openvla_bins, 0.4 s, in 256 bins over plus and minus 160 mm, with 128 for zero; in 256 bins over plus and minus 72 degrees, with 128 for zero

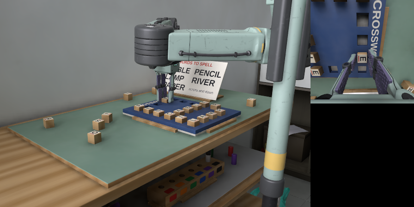R 41 -26 1158, 1 96 27, -72 -18 67, 32. Base. Camera 335, -1 -96 -27

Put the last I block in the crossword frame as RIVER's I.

127 122 127 128 128 128 70 128 128 128
